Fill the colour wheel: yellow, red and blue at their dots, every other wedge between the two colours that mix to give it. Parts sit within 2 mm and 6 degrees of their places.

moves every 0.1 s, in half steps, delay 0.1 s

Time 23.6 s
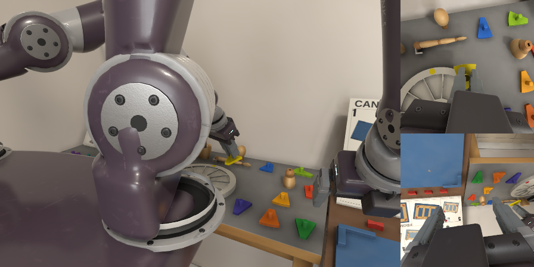C517 R565557339518576562404500528094e531447305 L528573436540585534562502422011e464475387

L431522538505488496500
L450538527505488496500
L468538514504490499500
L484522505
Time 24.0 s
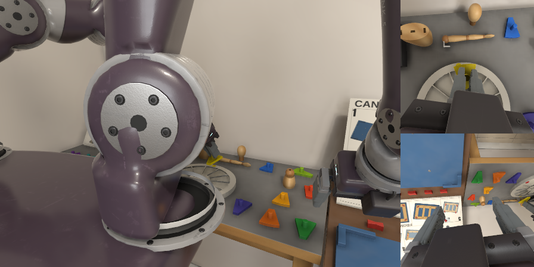C517 R565556339518576562404500528094e531447305 L514577444540582541569503428011e456480389

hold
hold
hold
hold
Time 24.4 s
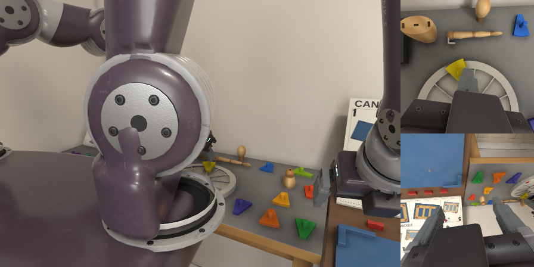C517 R565557339518576562404500528094e531447305 L513580445538582542571504429000e454483388

L496482505494496502531
L495468511488490507500
L492476516484488509500
L491492519484490509500
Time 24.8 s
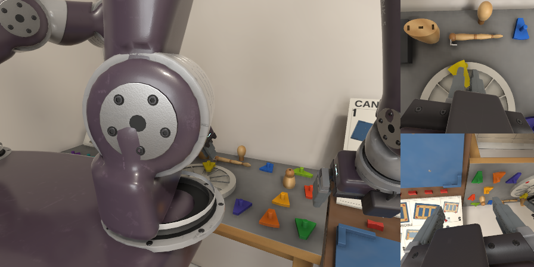C517 R565556339518576562404500528094e531447305 L512577447535585540573502432029e457477391

L497494512490494503500
hold
L498494501500500500500
hold
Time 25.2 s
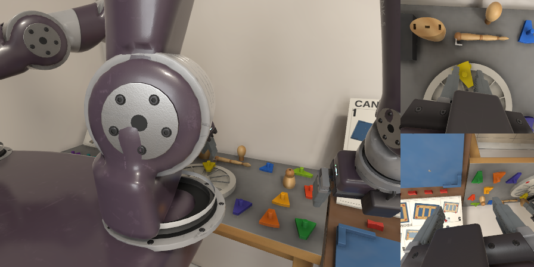C517 R565556339518576562404500528094e531447305 L511576449530589535576500435031e458476394

hold
hold
hold
L499498498
L498500497
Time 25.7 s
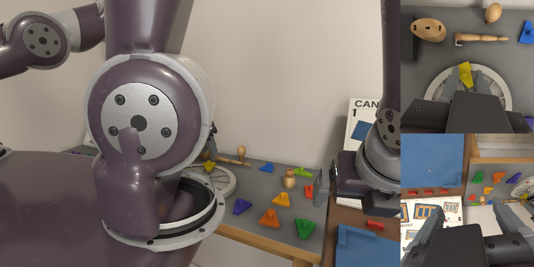C517 R565557339518576562404500528094e531447305 L512576449529589535576500435031e458476394

hold
hold
hold
L498522501
L498544501
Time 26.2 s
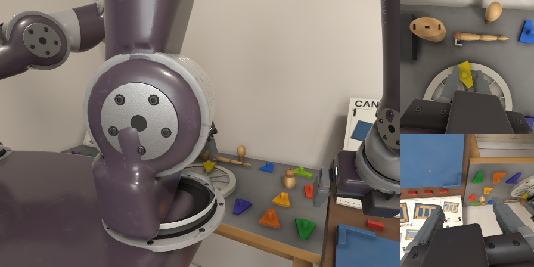C517 R565557339518576562404500528094e531447305 L512576449529589535576500435031e458477394

L498544501
L498530501
L497514500
hold
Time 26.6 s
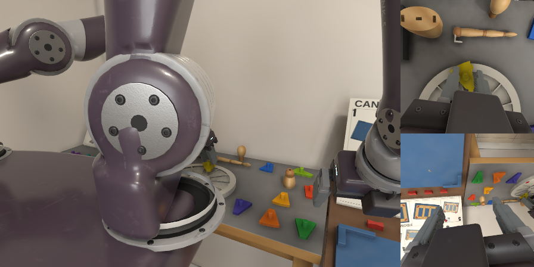C517 R565557339518576562404500528094e531447305 L512585450529589535576500435031e460483396

L499498498
hold
L499498498500500500469
L497498500
hold
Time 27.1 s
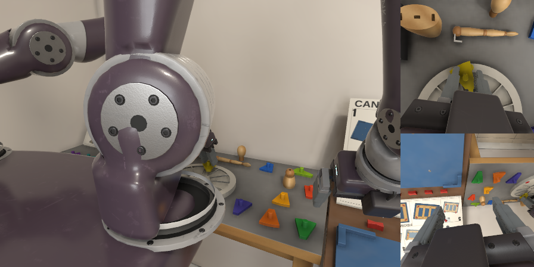C517 R565557339518576562404500528094e531447305 L512586450529589535576500435017e460484396

hold
L499494498502502499500
L498476497504512499500
L499456496506522498500
